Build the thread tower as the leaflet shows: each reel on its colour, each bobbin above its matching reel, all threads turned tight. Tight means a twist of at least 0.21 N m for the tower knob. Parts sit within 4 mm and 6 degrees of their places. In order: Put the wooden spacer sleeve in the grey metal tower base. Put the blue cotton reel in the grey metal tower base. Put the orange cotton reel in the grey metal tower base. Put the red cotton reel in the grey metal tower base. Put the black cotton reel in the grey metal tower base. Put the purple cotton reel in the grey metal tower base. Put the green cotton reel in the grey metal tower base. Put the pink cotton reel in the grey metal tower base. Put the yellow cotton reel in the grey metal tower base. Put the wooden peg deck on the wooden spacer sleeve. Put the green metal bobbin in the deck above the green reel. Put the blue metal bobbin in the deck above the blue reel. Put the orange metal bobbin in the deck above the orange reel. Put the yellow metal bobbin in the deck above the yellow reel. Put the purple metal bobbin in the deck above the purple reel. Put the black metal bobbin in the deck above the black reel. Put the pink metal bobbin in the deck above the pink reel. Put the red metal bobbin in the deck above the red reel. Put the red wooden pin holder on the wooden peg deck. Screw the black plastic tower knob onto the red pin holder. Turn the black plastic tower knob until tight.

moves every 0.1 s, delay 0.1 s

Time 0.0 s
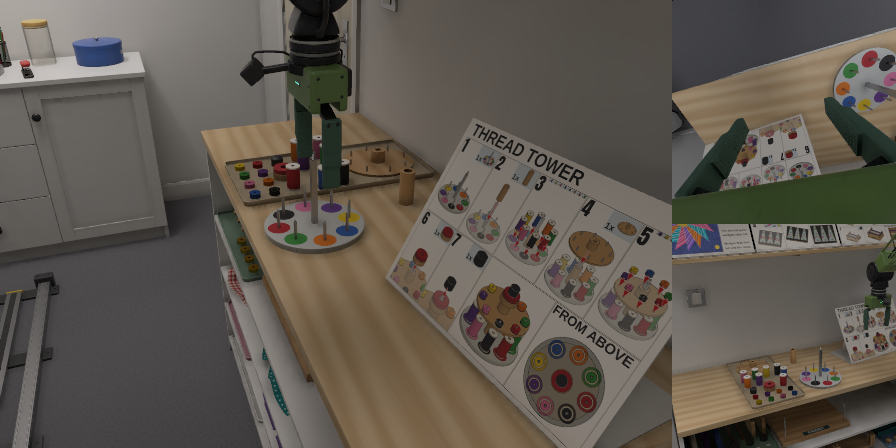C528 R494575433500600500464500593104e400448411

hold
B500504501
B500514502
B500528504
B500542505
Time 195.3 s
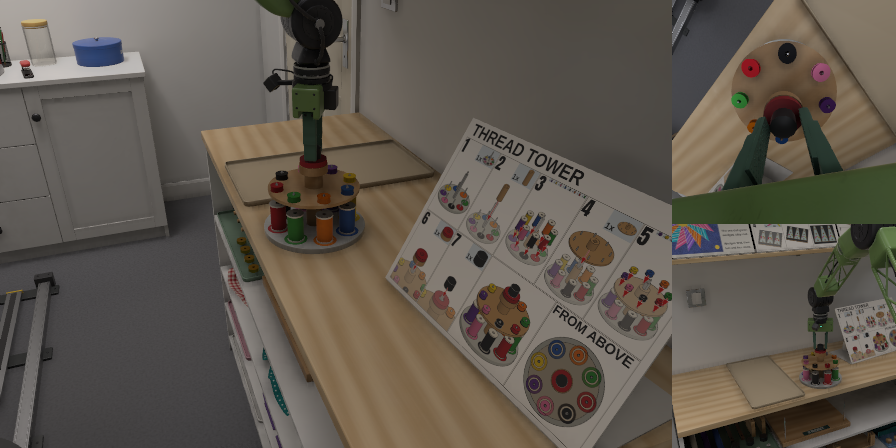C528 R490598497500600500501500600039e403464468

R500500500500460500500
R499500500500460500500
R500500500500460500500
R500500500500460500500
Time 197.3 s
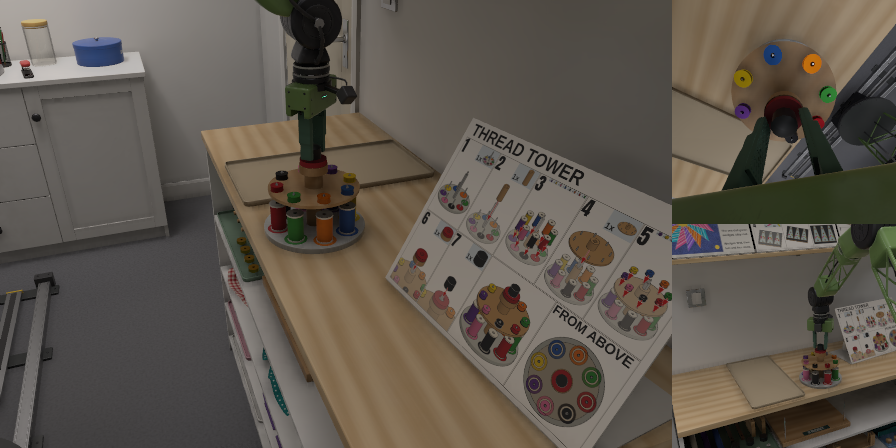C528 R490598497500600500459500409039e403464469

R500500500500501500461
hold
R500500500500500500500
hold
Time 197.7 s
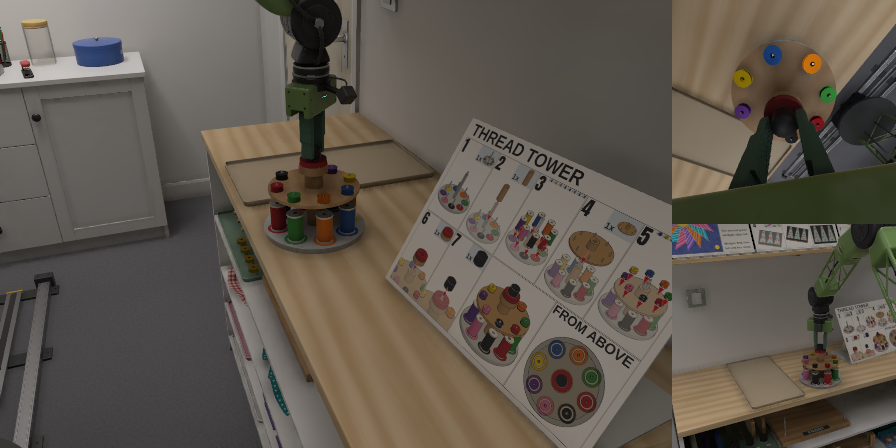C528 R490598497500600500459500409029e403464469

hold
hold
R500500500500503500500
R500500500500517500500
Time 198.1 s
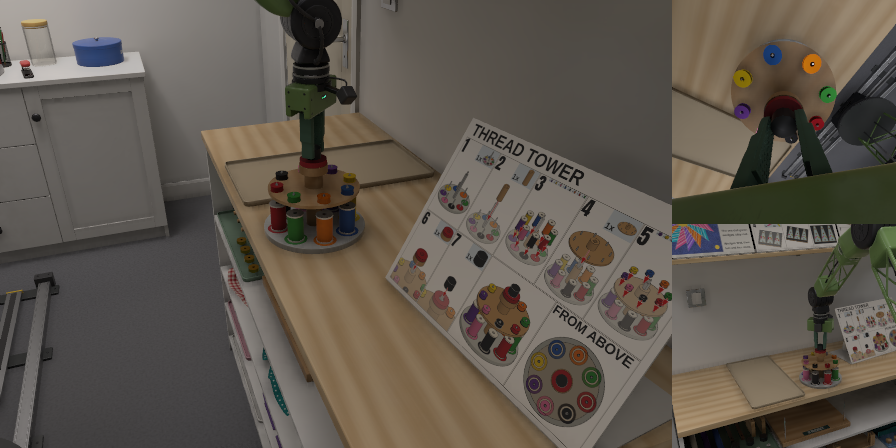C528 R490598497500600500458500409028e403464469

R500500500500532500500
R500500500500539500500
R500500500500540500500
R500500500500540500500
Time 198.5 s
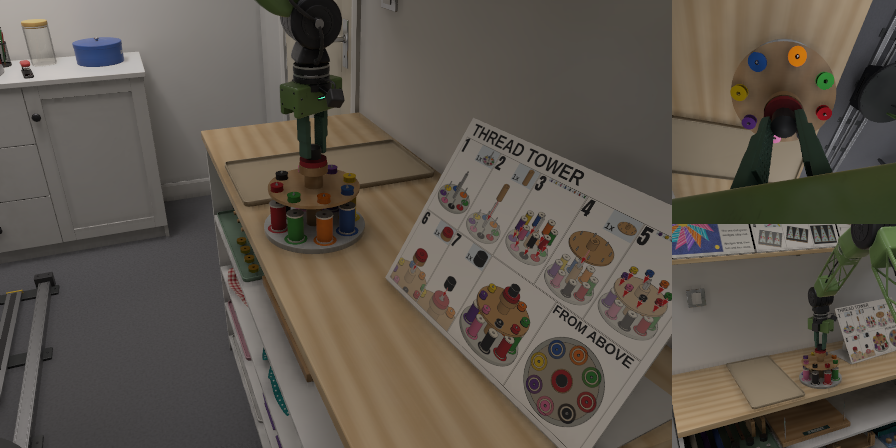C528 R490598497500600500421500438028e403464468

R500500500500540500500
R500500500500540500500
R500500500500540500500
R500500500500540500500
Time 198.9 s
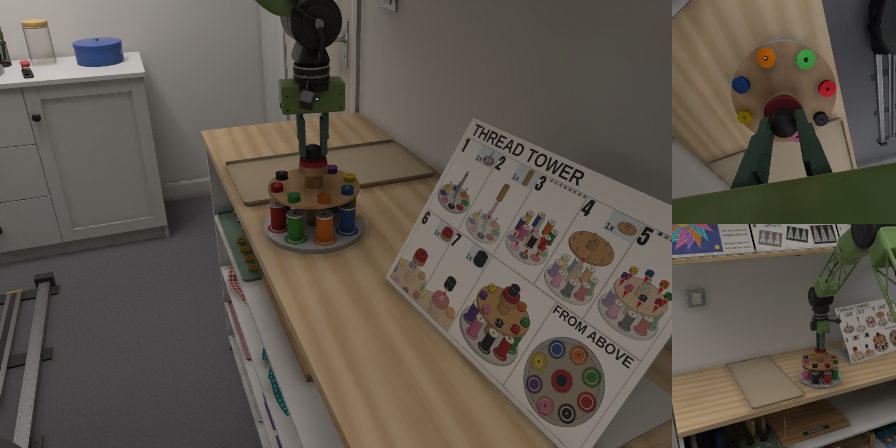C528 R490598497500600500400500494028e403464468

R500500500500540500500
R500500500500540500500
R500500500500540500500
R500500500500540500500
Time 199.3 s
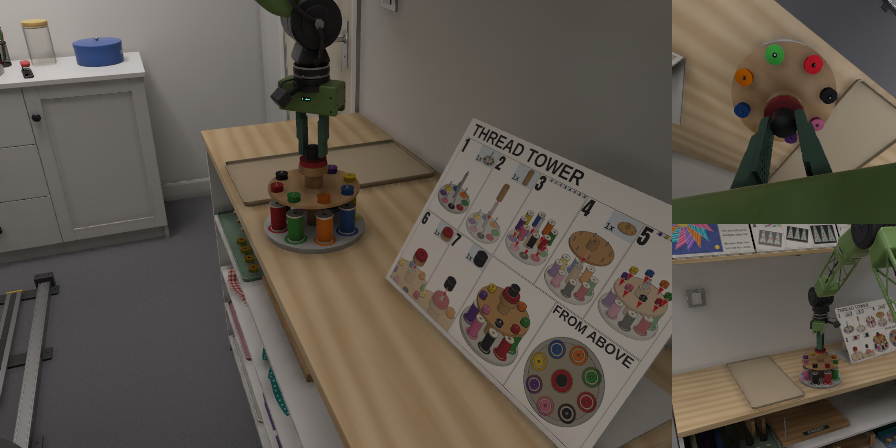C528 R490598497500600500415500552028e403464468

R500500500500540500500
R500500500500540500500
R500500500500540500500
R500500500500540500500
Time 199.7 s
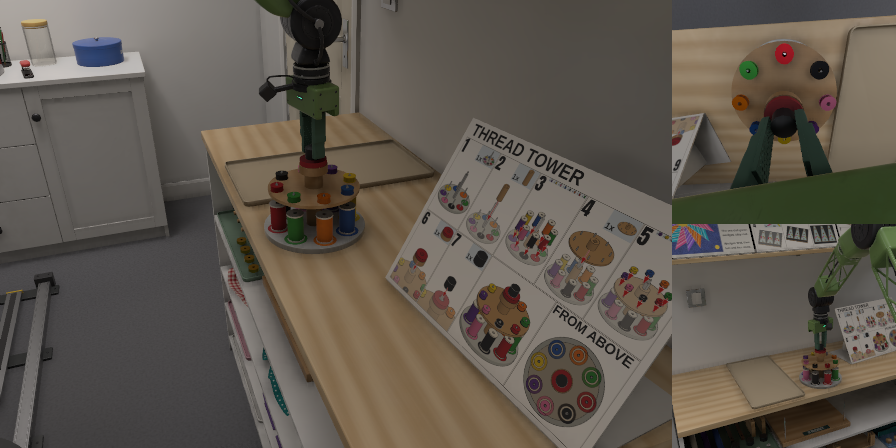C528 R490598497500600500460500592028e403464468

R500500500500540500500
R500500500500541500500
R500500500500541500500
R500500500500540500500
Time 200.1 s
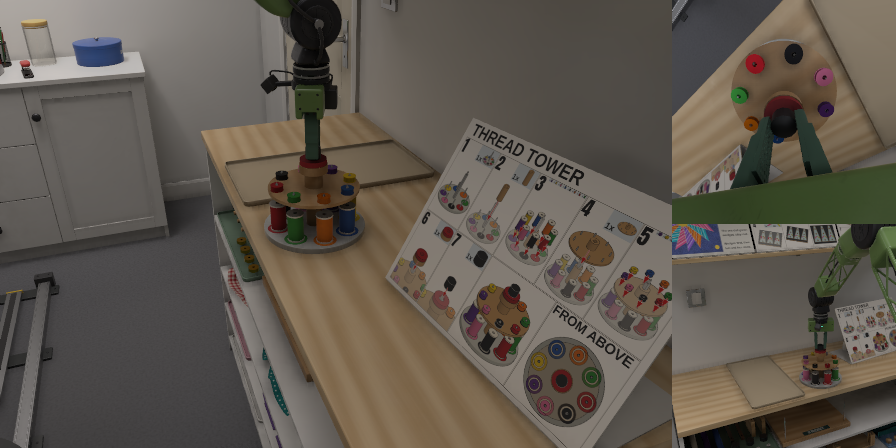C528 R490598497500600500520500598028e403464468

R500500500500540500500
R500500500500540500500
R500500500500540500500
R500500500500540500500
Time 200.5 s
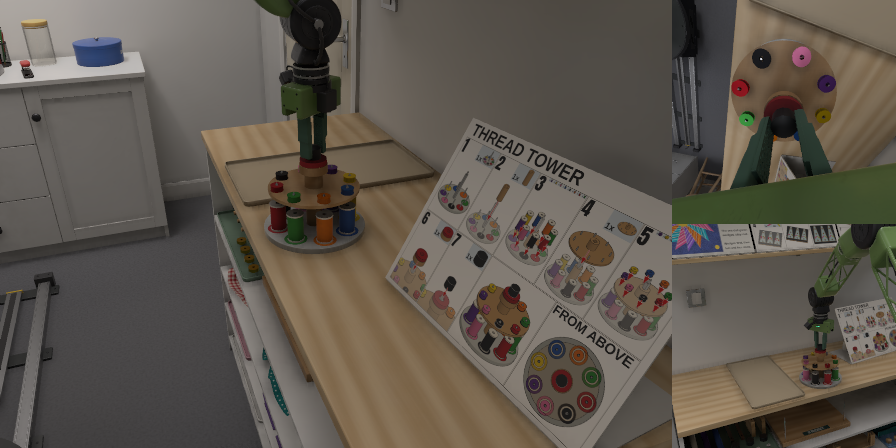C528 R490598497500600500572500569028e403464468

R500500501500540500500
R500500501500540500500
R500500500500540500500
R500500500500540500500
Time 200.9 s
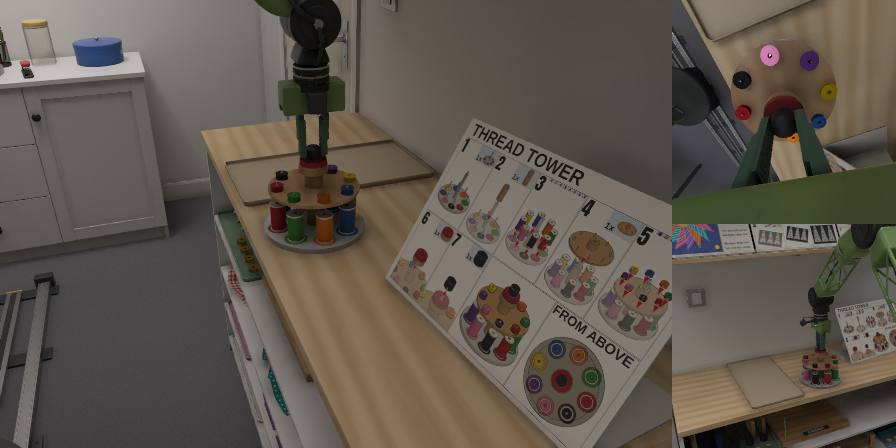C528 R490598497500600500599500515028e403464468

R500500500500540500500
R500500501500540500500
R500500501500540500500
R500500501500540500500
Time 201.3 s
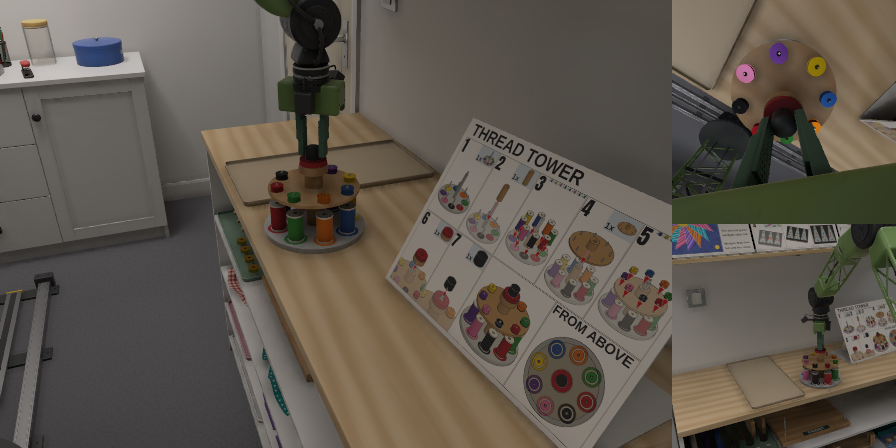C528 R490598497500600500590500456028e403464469

R500500500500540500500
R500500500500538500500
R500500500500524500500
hold
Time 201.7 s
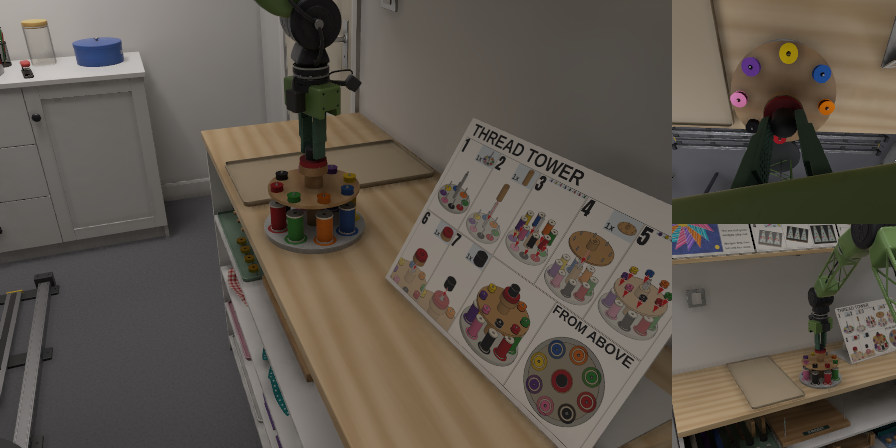C528 R490598497500600500552500415028e403464469

hold
hold
R500500501500500500510
hold
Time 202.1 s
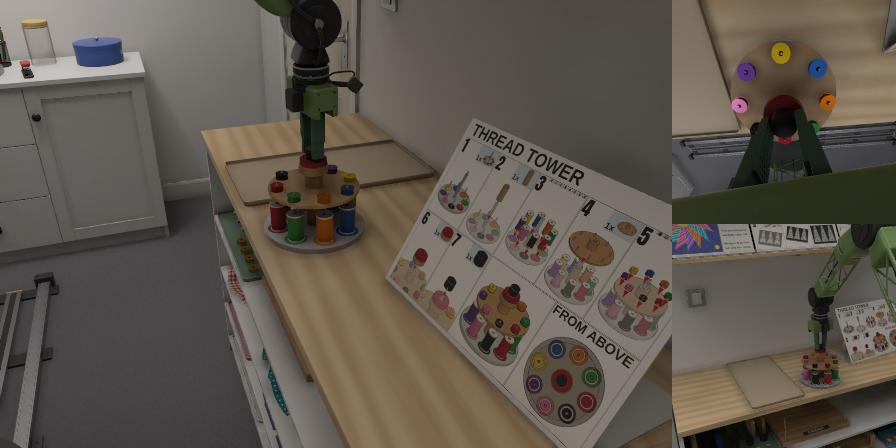C528 R490598497500600500550500413029e403464469

hold
hold
R500500499500491500500
R500500500500475500500
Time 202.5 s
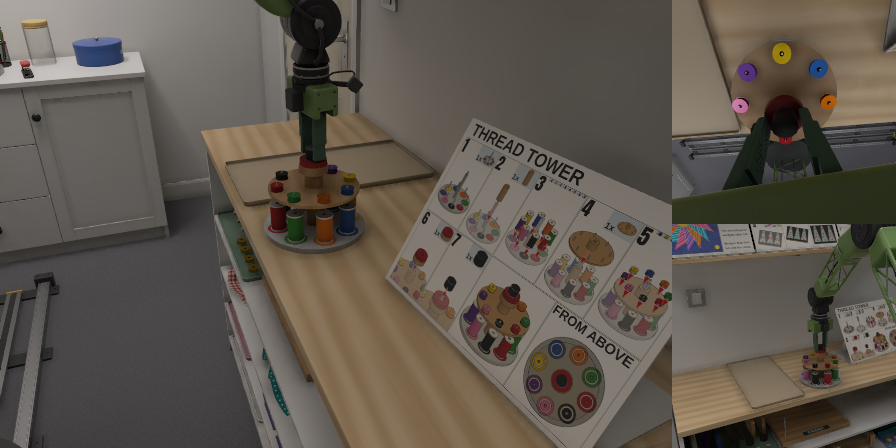C528 R490598497500600500554500416038e403464469

R500500500500464500500
R500500500500460500500
R500500500500460500500
R500500500500460500500
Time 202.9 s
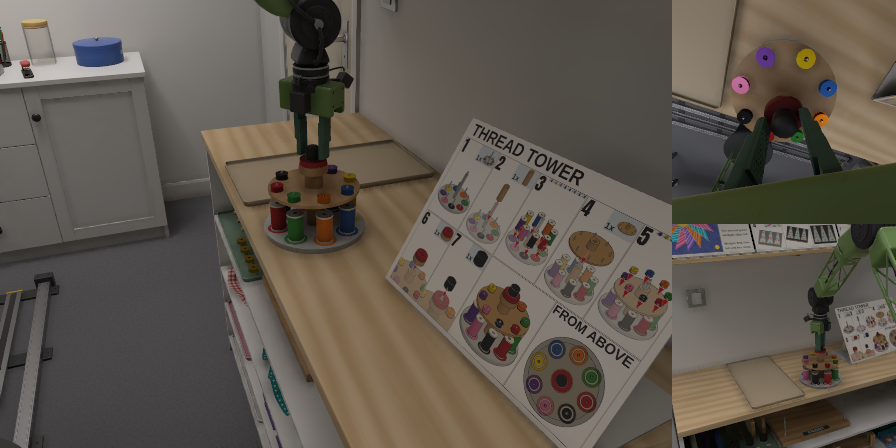C528 R490598497500600500591500459038e403464469

R500500500500460500500
R500500500500460501500
R500500500500460501500
R501500500500460500500
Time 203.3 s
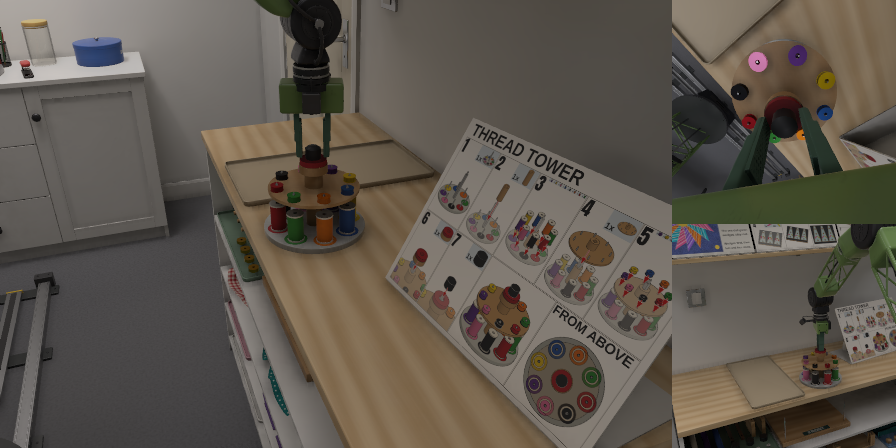C528 R490598497500600500598500519038e403464469

R500500500500460500500
R500500500500460500500
R500500500500460500500
R500500500500461500500
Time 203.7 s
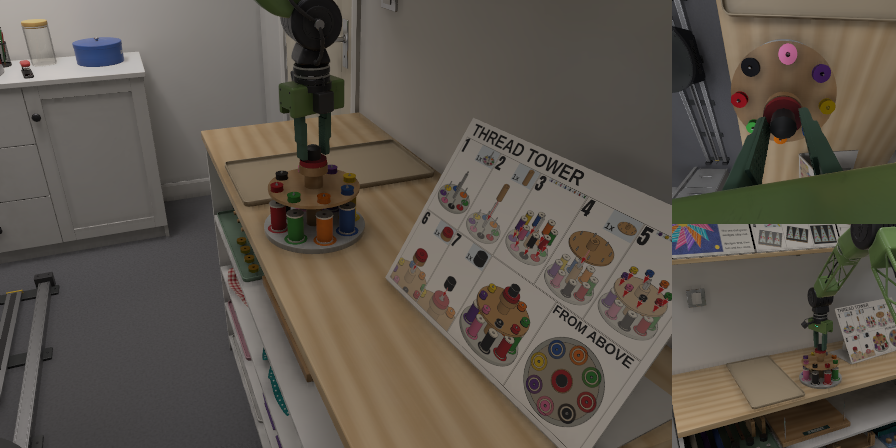C528 R490598497500600500570500572038e403464469

R500500500500461500500
R500500500500460500500
R500500500500460500500
R500500500500460500500
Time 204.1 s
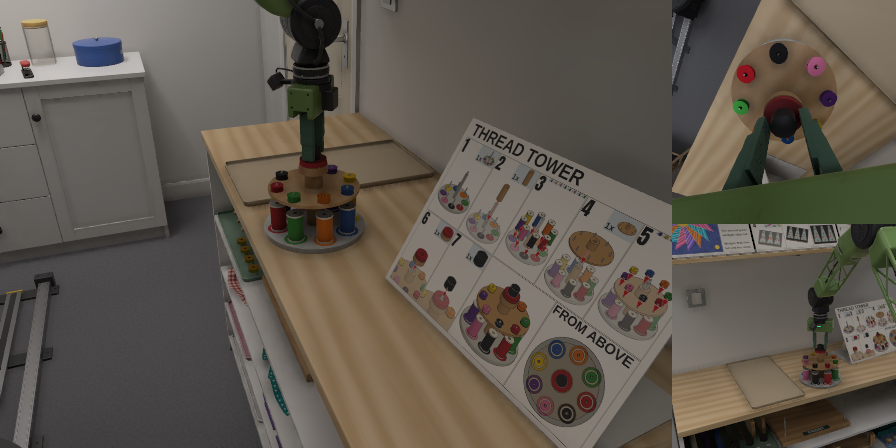C528 R490598497500600500517500599038e403464469

R500500500500460501500
R500499500500460501500
R500501500500460500500
R500500500500460500500
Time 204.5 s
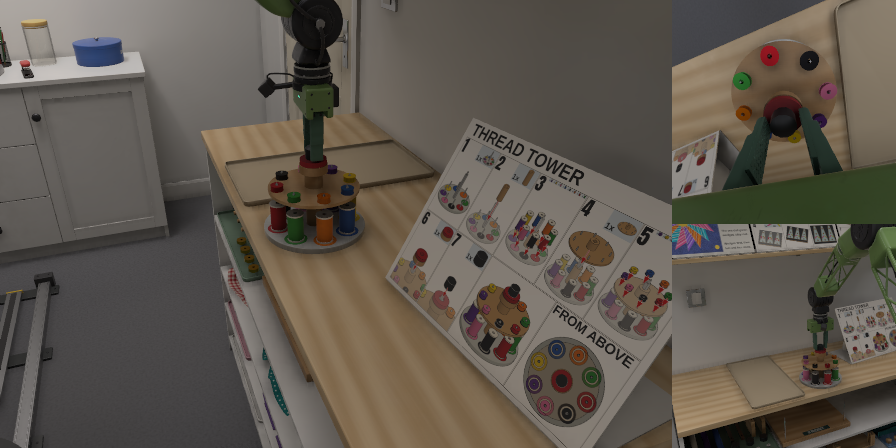C528 R490598497500600500457500590038e403464469

R500500500500460500500
R500500500500460500500
R499500500500461500500
R500500500500461500500
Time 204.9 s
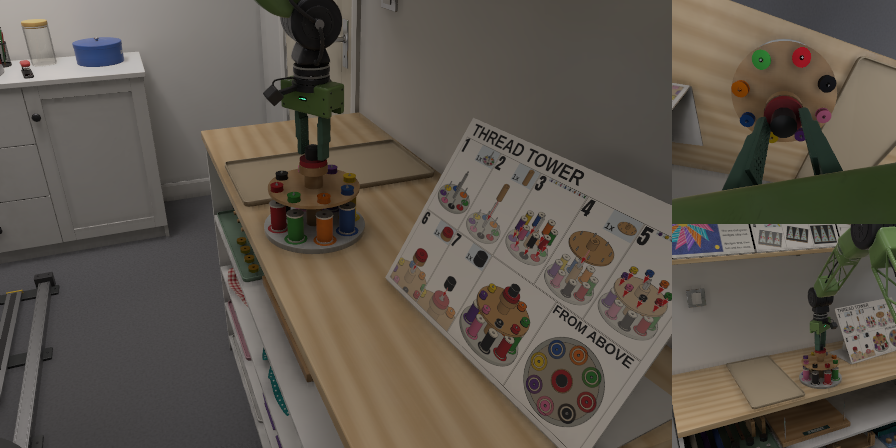C528 R490598497500600500414500550038e403464469

R500500500500460500500
R500500500500460500500
R500500500500460500500
R500500500500460500500
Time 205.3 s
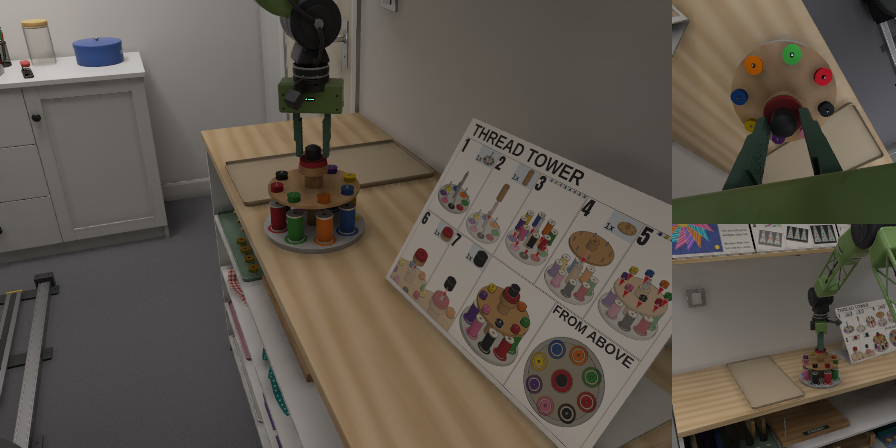C528 R490598497500600500400500492038e403464469

R500499500500460500500
R500500500500460500500
R500501500500460500500
R500500500500460500500
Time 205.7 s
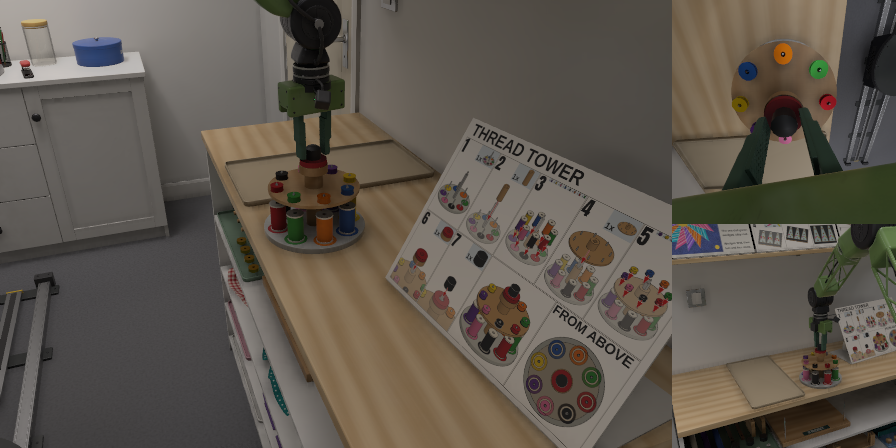C528 R490598497500600500423500436038e403464469

R500499500500460500500
R500500500500468500500
R500500500500484500500
hold
